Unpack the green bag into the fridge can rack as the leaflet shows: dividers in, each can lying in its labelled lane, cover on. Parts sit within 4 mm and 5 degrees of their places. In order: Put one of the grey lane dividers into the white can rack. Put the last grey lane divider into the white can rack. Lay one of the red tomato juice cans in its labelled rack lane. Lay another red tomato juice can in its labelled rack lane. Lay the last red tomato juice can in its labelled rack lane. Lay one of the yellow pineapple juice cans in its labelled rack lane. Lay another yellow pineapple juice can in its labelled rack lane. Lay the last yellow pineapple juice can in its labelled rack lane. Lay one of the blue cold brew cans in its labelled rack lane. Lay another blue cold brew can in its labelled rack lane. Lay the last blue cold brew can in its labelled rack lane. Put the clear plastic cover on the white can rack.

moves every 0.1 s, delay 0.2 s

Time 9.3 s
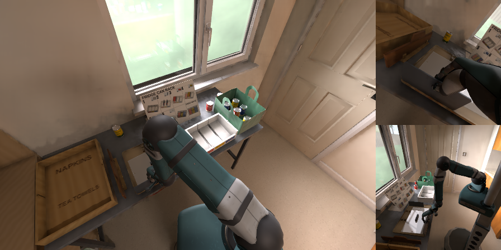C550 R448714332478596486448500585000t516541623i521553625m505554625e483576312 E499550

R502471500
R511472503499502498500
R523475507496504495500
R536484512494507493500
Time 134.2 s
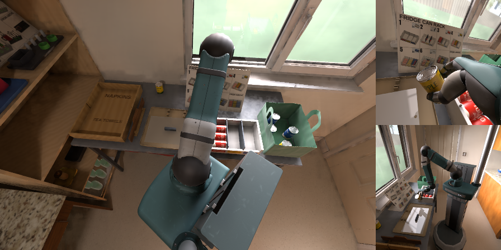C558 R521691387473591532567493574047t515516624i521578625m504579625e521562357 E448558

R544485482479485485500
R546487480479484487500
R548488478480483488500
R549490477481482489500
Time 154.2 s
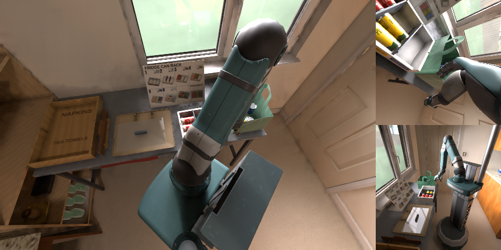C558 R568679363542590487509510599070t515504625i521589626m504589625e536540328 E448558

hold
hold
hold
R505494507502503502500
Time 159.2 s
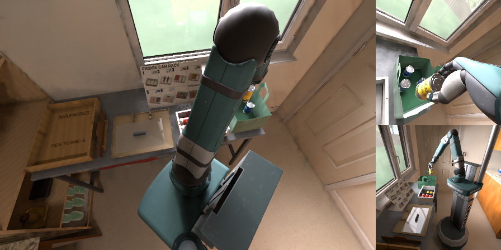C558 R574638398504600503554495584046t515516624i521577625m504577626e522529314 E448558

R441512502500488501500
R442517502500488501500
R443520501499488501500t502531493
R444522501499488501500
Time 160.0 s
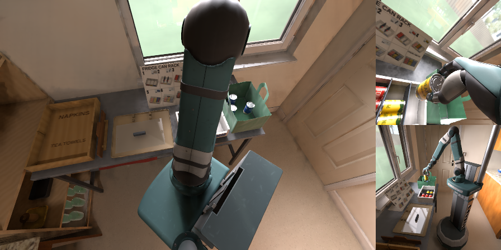C558 R528647397502600504523495597046t515515625i521576625m504576625e510526313 E448558

R446529500499487501500t502532492
R446529500500487501500
R446530500500488501500
R446531500499488501500
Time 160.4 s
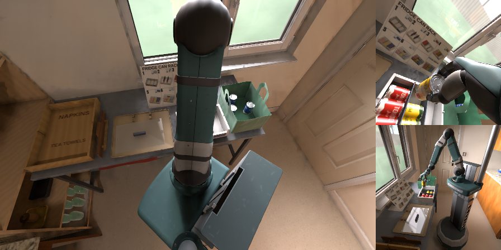C558 R506659396501600503504497600046t515515625i521576625m504576625e506530323 E448558

R447531500499487501500
R447531499500487501500
R447531499500488501500
R447532499499488501500
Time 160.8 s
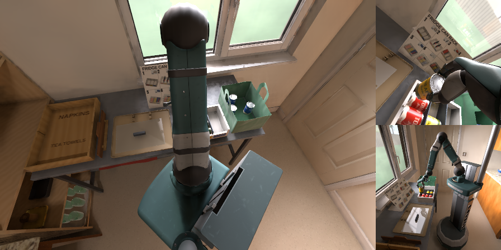C558 R485672396501600502485498599046t515515625i521576625m504576625e497538336 E448558

R448532499499488500500
R448531499500489501500
R449532499500489501500
R451533498499490500500
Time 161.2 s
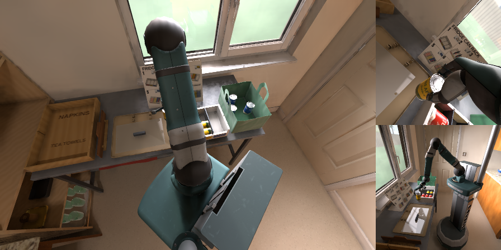C558 R464686396500600501468500595046t515515625i521576625m504576625e485549345 E448558

R463534498499493500500
R477533499500496501500
R489526499
R496517499
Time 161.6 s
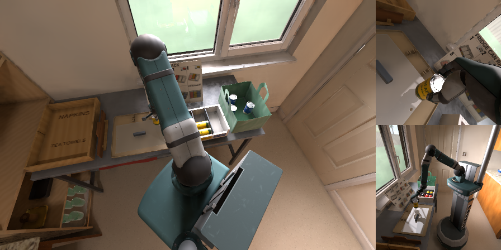C558 R446700395501600499455501590046t515515625i521576625m504576625e472561351 E448558

R499509498
R499502499
hold
hold
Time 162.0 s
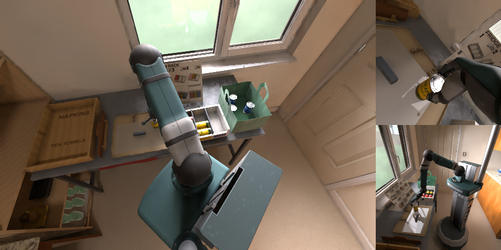C558 R443708395500600500454500589046t515515625i521576625m504576625e469569354 E448558

R500500500t501525495i499485497m500491498
Rt500509499i500495499m500497499
R500500500t500499500i500501500m500501500
Rt500497500i500503500m500503500
Rt500495500i500505500m500505500
Rt500492500i500509500m500509500
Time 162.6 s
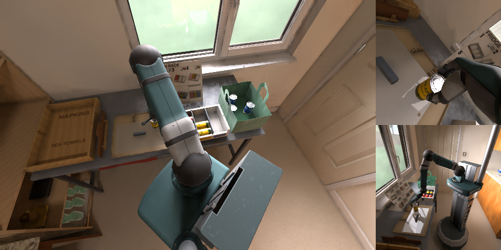C558 R443708395500600500454500589049t515514625i521577625m504577625e468569354 E448558

Rt500495500i500507500m500507500
Rt500498500i500503500m500504500
Rt500495500i500506500m500507500
R502500499501505505500t500494500i500506500
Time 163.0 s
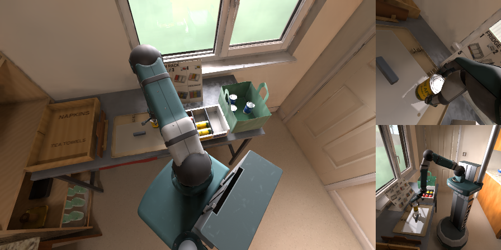C558 R443708395500600500454500589064t515507625i521586625m504585626e468569354 E448558

R503501499502511510500
R504502499503516515500
R505503498504519519500
R505504498504519521500
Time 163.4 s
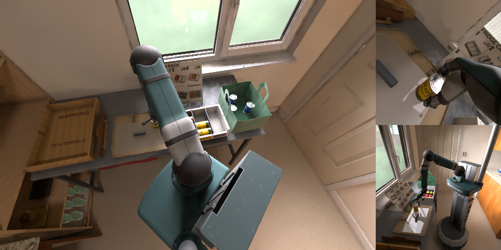C558 R443708395493600501462496592075t515502625i521591626m504591626e469570355 E448558

R505504498503518522500
R505505498503518523500
R505506498503517523500
R504507498503515524500
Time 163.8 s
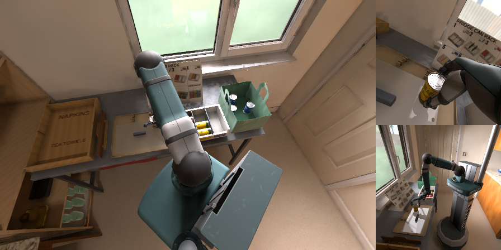C558 R444709395465593512492484598076t515501625i521592625m504592625e469578359 E448558

R503508498503514525500t500503500i500495500m500495500
R503509498503513525500
R502509499503512526500
R502510499502511527500t500503500
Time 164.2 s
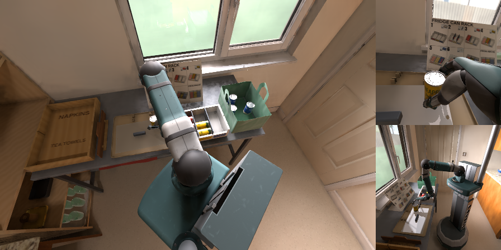C558 R444711394439575526521483596075t515501625i521591625m504591626e469591363 E448558

R501510499502509526500t500509500i500493500m500493500
R501509500502507523500t500510500i500488500m500488500
R501508500501505519500t500510500i500488500m500488500
R501505500501503511500t500510500i500495500m500495500
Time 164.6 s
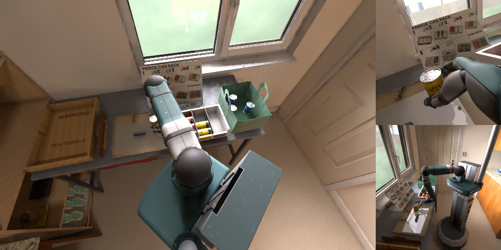C558 R444714394420546539540493591065t515506625i521586625m504586626e468608364 E448558

Rt500504499i500497499m500498499
Rt501519497i500488498m500493498
Rt502533492i499478495m501488496
R500498500t502538490i499475494m501486496
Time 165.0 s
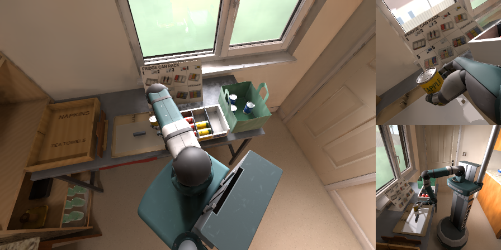C558 R444716394415531543545500589050t516513625i521578626m504578626e468616364 E448558

R501490500t502540488i499474493m500484496
R502481500500500498500i499474493m500484496
R510473501499500490500t504539488
R519467501497500482500
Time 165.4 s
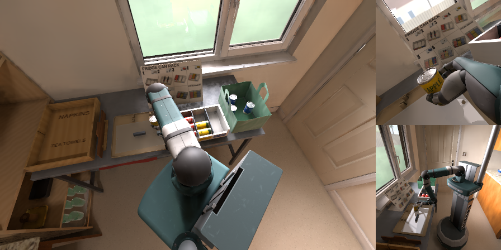C558 R444714394415531543545500589047t515514624i521575625m504577625e468615364 E448558

R525465501496499477500t504538489i500475493m501485496
R528466501495498475500t504536490i500476494
R530469502494497474500t503534491i499478494m501486496
R531471502493495473500t503532492i499479495m500487497
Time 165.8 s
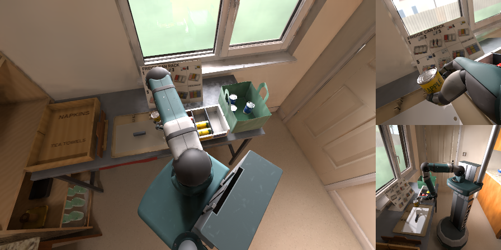C558 R452702395425551541544493589047t515514624i521575625m504576625e473594365 E448558

R533473502492494474500t503531493i499480496
R534476503491493475500t503530493m500488497
R537481503490492475500i499481496
R540486504489491476500t502528494
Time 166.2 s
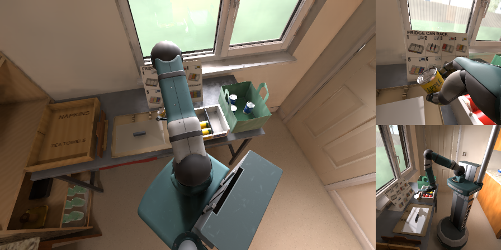C558 R466691395448579531534486593047t515514624i521575625m504576625e485567359 E448558

R542490505488490477500i499482496m500489497
R544492506488488478500
R546494507487487479500
R548495509486486480500t502530493i500481495m501488497
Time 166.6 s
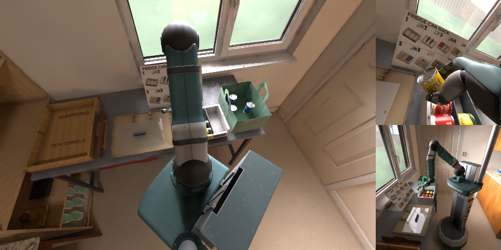C558 R484685396477596512517491598047t516514624i521576626m504576625e496550350 E448558

R548497509486484482500t502531493i500480495
R545500508486483484500t502532493i500479495m501487497
R540508506485482487500t502533492
R534515504486482490500
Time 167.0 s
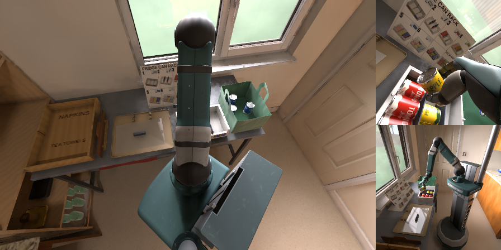C558 R504684399506599491495509599047t516514624i521575625m504576625e505546345 E448558

R523520502490487494500
R512521500495494497500
R504513499t502532492
R501504500
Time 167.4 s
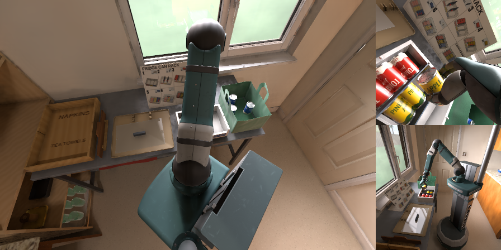C558 R518689400525594476475530592047t516514624i522575625m504576626e511551350 E448558

hold
hold
R501500498507500499500
R501500495512501498500
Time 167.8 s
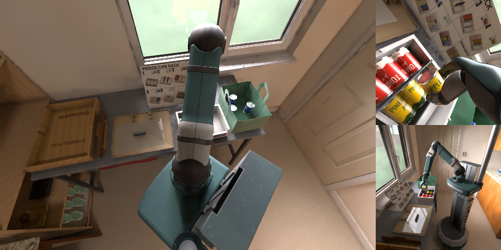C558 R519693400526593475473532591047t516514624i522575625m504576626e512554352 E448558

R500504495509501499500
R500509498t502531493i499480495
R500512500
R501510501
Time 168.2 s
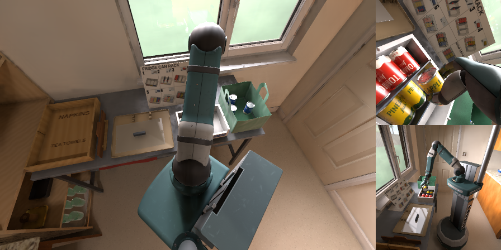C558 R520694400527595486475521594047t516514624i522575625m504576626e513553353 E448558

R502507500
R503506501
R502509500502500500500
R500511499505501499500
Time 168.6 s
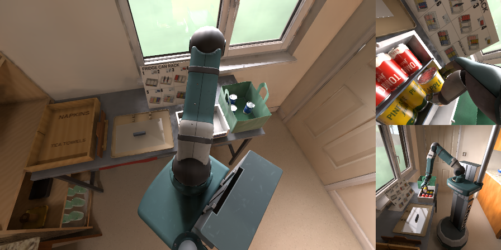C558 R520698399527595486475521594047t516514624i522575625m504576626e513557355 E448558

hold
R500502499
hold
R500499500500500500500
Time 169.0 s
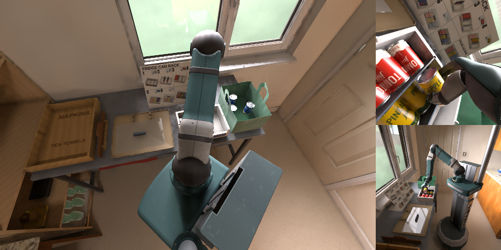C558 R521702399527596490476517595047t516514624i522575625m504576626e514560357 E448558

hold
hold
R498507497515501498500
R497513495527501497500t502524496i499485497m500491498
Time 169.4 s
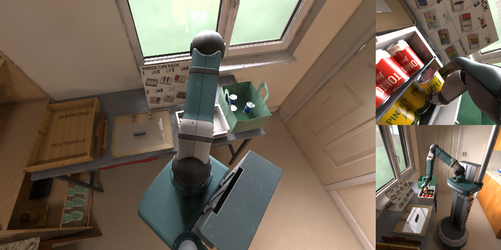C558 R521702399527596490476517595047t516514624i522575625m504576626e514560357 E448558

R497510494523501498500t500508499i499495499m500497499
R499502497513501499500t500499500i500501500m500501500
R500491498506500499500t500497500i500503500m500504500
R501481500502501500500t500499500m500502500
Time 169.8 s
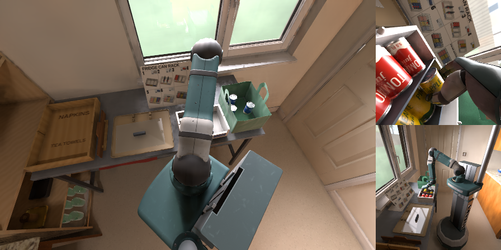C558 R520706399530594517477490597049t516512625i521576625m504576626e514569362 E448558

R505471506499503503500t500498500i500503500m500503500
R510464513497507505500t499491500i500512500m500511500
R518462523496511509500t499492500i500511500
R525464531495515511500t499495500
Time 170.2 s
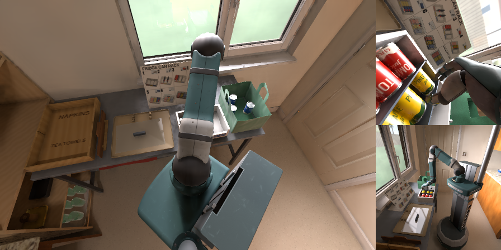C558 R521696401528594518481487597055t516510625i522579625m504580626e514563359 E448558

R528465534494517512500
R529465535494517513500t500501500
R529466534495517512500
R530467533495517512500
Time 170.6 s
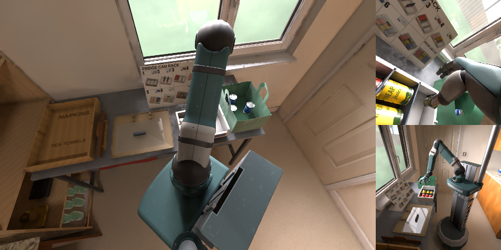C558 R530681414515599505505494600071t515503625i522589625m504590626e517550349 E448558

R531468534495518511500
R532470534495518511500
R535473534495518511500
R538476533496518510500
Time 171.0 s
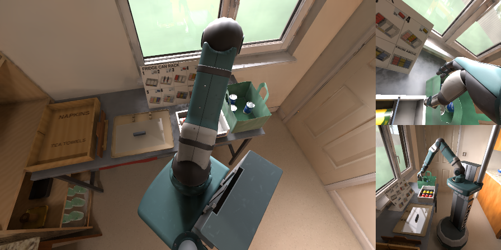C558 R542667428497600496531505595071t515504625i522589625m504590626e521547345 E448558

R542484530497519509500
R545492527498519509500
R547505519499520508500
R547519511500520507500
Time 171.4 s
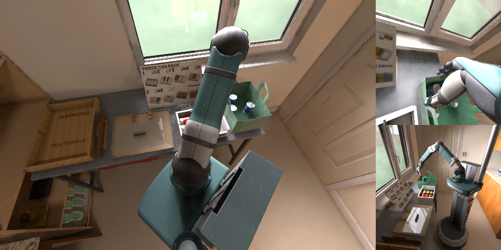C558 R558658442480598492554517582071t515504625i522589625m504590626e527554349 E448558

R541531500502519506500
R535540493503517504500
R526546491504513502500
R517550492503509501500
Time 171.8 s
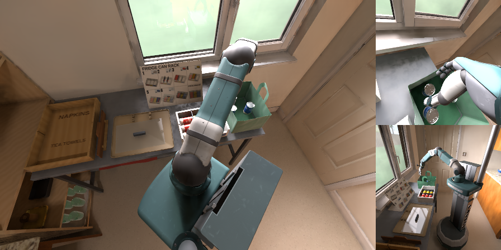C558 R575667446469595500573524564071t515504625i522589625m504590626e537568355 E448558

R508551496
R502549500501501500500
R500540504
R499529506
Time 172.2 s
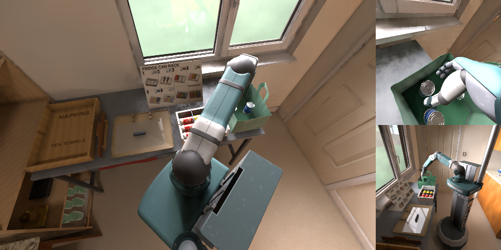C558 R582688444467594506579525556071t515504625i522589625m504590626e543581358 E448558

R499515504
R500505501
hold
hold
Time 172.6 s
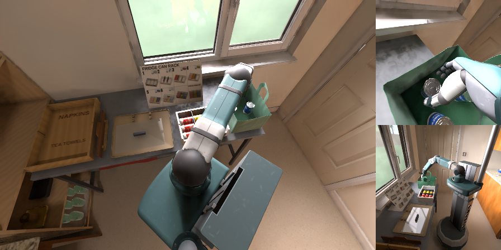C558 R581699446467594506579524556071t515504625i522589625m504590626e544592360 E448558

R500507501
R499516501t500506500i499496500m500498499
R499521501500499500500t500503500i500497500m500497500
R500523501t500510500i500493500m500496499
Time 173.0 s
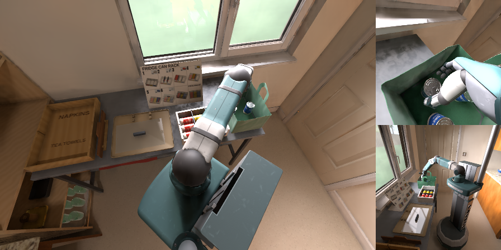C558 R581701446467594506579524556070t515504625i522589625m504590626e544593361 E448558

R500522500500500500500t500503500i500496500m500496500
R500518500t500510500i500488500m500488500
R500510500t500510500i500489500m500488500
Rt500503500i500499500m500495500
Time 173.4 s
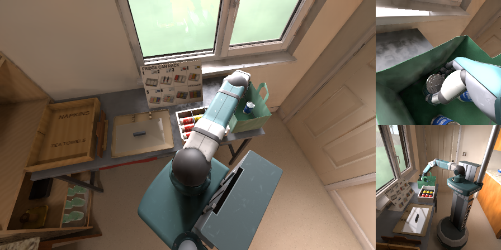C558 R581711447467594506579525556058t515511625i521583625m504585625e544601362 E448558

Rt501516498i499492499m500498499
Rt502531493i499483496m500494498
R500498500t503538489i499477494m500490497
R500489500i499476494m500488497
R500477500t503538488i499472493m501483496
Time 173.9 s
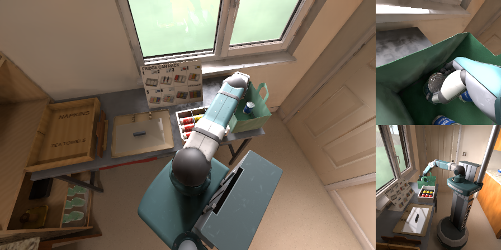C558 R581712447467594506579524557049t515515625i521579626m504581625e544604362 E448558

R500462500i499471493
R500449500t503537488
R500443500
R500442500
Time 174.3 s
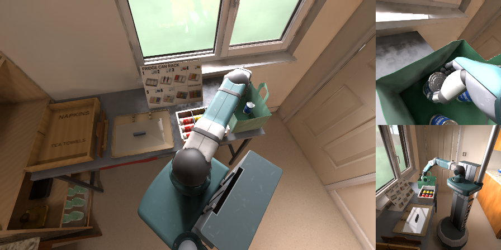C558 R581703446467594506579524556048t515517624i522578625m504580625e544595361 E448558

R500442500
R497444500
R486451502500498500500
R473461503501496500500
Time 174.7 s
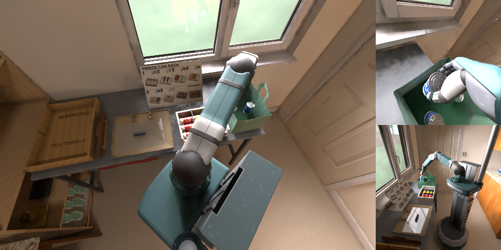C558 R581679447467594506579524556048t515517624i522578626m504580625e542578357 E448558

R458475503501494499500
R448487501501492499500
R444496497501492499500
R443501493501492500500
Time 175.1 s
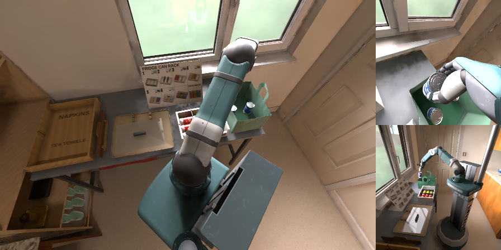C558 R571662447467594506576523561048t515517624i522578626m504580625e535564353 E448558

R444506489501491499500
R445509485500491499500
R446510482500491500500
R446510481500491500500
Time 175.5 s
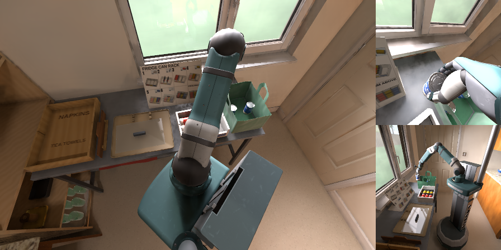C558 R547663444468595504568520571048t515517624i522578626m504580625e525556351 E448558

R446510480499491500500
R446509480499491500500
R447509479499491500500
R447508478499490500500
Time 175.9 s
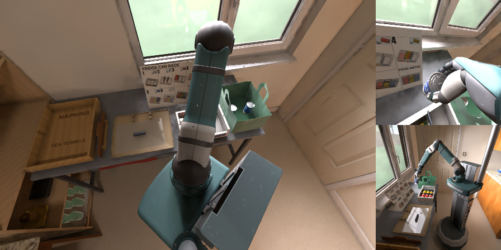C558 R525667435468595499558520579048t515517624i522578626m504580625e516550349 E448558

R447508477499490500500
R447509477499491501500
R447513477499491501500
R448516478499490500500
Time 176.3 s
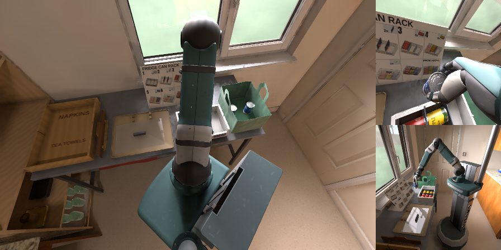C558 R503671425469595494545520587048t515517624i522578626m504580625e507547347 E448558

R450519478499489500500
R451521478499489500500
R450523478499489500500
R451525479499490500500
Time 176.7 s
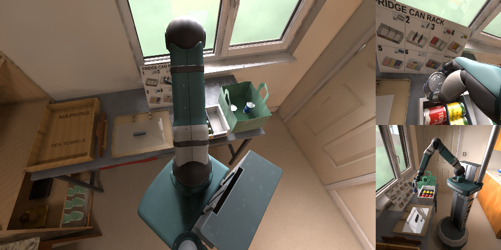C558 R482678415470595488532522592048t515517624i522578626m504580625e497548347 E448558

R452526479499490500500
R452527479499489500500
R453528479499489500500
R456529480499490500500
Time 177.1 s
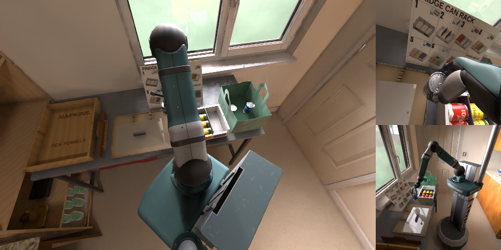C558 R462689405472594482517523596048t515517624i522578626m504580625e486554350 E448558

R468531485500492500500
R481531491500496500500
R491525496
R497516499
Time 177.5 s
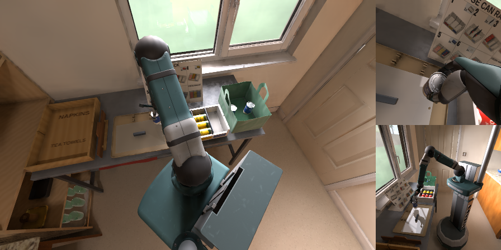C558 R446702397476594477502524597048t515517624i522578626m504580625e474563354 E448558

R499507500501500500500
R500501500
R500499500500500500500
hold
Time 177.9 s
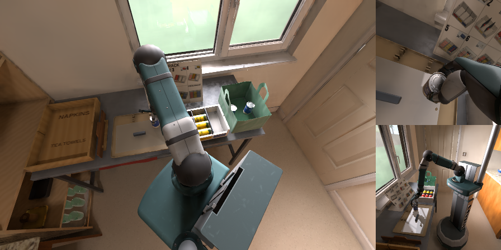C558 R443710396476594477501524597048t515517624i522578626m504580625e471570356 E448558

R500500500t502529493i499479495m501488497
Rt501510499i499493499m500496499
Rt500499500i500501500m500501500
Rt500497500i500503500m500503500
Rt500496500i500505500m500505500
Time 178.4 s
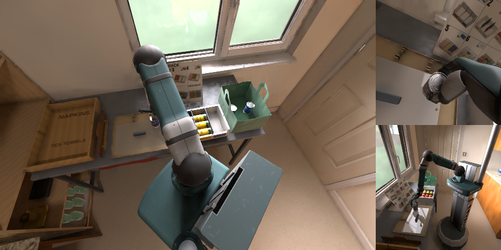C558 R443710396476594477501524597049t515516624i522579626m504581625e471570356 E448558

Rt500491500i500508500m500509500
Ri499505500m500505500
Rt500496500i499502500m500499500
R501500500501501501500t500494500i500506500m500503500
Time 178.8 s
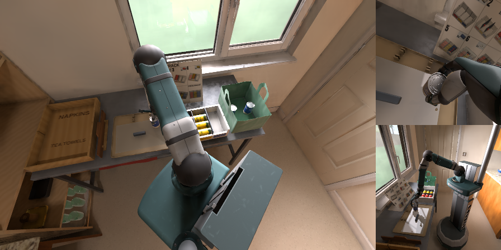C558 R443710396476594477501524597063t515509625i522586626m504588625e471570356 E448558

R502501499504504504500i500506500m500504500
R503501498507509508500
R505502496510513513500
R505504496513515517500m500501500
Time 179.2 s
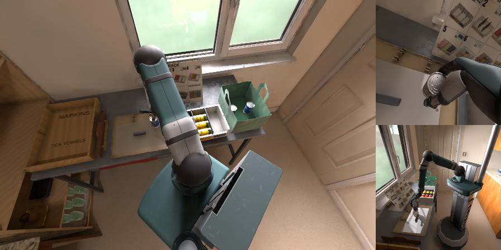C558 R443710396471594481504521598074t515502625i521592626m504591626e471571356 E448558

R505506496514516519500
R505507496513515520500t500504500i500496500m500495500
R503508496513514521500
R502509496513513522500t500504500i500496500
